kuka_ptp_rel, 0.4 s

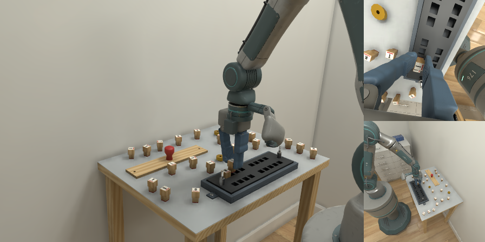R joints 16 21 126 0 34 -98, 428 -113 60, -3 0 -100, -99 12 3, 19. Torso joints 109. Camera -35 643 494, 63 -70 -34, -74 -67 2

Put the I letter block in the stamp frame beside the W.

PTP_REL {A1 -0.07, A2 0.52, A3 0.10, A4 -0.06, A5 -0.56, A6 -1.39}
GRIP(0.0)
